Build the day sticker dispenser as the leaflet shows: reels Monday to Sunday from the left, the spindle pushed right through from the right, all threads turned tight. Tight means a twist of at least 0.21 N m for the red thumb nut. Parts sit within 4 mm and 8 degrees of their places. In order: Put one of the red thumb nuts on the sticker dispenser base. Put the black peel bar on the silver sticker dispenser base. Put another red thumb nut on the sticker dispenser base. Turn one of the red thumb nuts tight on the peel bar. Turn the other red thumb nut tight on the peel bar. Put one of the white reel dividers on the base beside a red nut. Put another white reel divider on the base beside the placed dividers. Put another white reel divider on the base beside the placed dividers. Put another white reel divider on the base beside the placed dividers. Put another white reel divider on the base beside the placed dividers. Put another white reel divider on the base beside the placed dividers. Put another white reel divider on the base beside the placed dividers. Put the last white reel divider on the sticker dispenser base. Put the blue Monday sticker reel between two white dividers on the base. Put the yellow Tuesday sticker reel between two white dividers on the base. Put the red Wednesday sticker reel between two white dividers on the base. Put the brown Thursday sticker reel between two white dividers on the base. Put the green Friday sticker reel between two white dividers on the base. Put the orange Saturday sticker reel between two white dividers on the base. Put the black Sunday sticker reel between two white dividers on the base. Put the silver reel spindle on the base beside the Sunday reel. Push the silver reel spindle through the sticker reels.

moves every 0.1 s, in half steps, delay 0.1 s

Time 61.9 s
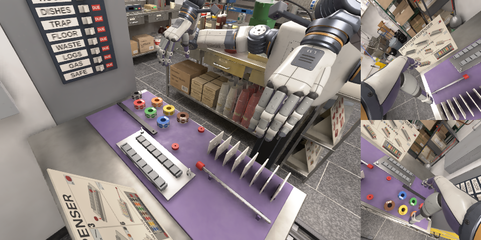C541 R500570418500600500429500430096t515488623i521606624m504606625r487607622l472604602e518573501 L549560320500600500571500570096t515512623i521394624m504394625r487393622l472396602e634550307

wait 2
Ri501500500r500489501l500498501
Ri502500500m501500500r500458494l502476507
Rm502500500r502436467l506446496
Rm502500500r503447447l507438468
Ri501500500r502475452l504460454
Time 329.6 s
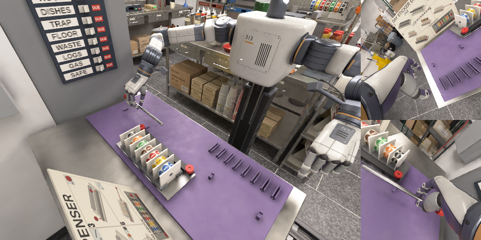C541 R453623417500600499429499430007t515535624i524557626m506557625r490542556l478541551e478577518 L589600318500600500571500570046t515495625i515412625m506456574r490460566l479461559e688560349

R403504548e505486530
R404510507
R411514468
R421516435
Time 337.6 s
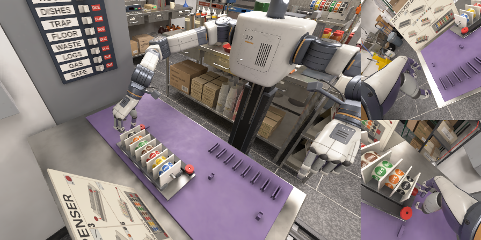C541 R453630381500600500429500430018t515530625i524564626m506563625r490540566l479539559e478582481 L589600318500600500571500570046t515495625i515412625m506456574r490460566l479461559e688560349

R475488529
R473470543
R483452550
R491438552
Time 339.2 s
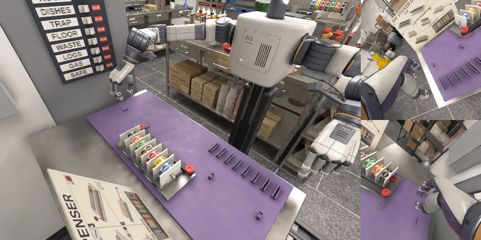C541 R448605403500600500429500430018t515530625i524564626m506563625r490540566l479539559e475571502 L589600318500600500571500570046t515495625i515412625m506456574r490460566l479461559e688561349

hold
hold
hold
hold
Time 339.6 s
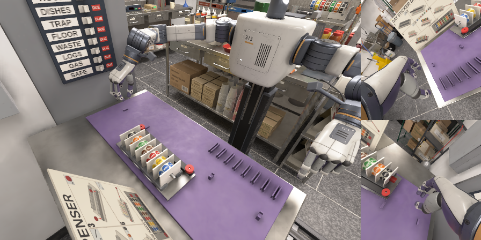C541 R448605403500600500429500430018t515530625i524564626m506563625r490540566l479539559e475571502 L589600318500600500571500570046t515495625i515412625m506456574r490460566l479461559e688561349

hold
hold
hold
hold
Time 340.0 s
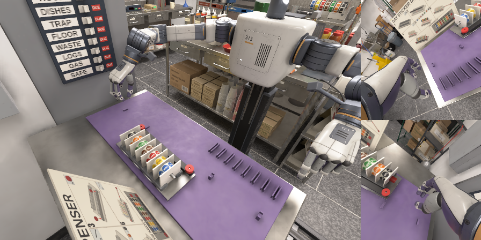C541 R448605403500600500429500430018t515530625i524564626m506563625r490540566l479539559e475571502 L589600318500600500571500570046t515495625i515412625m506456574r490460566l479461559e688561349

done
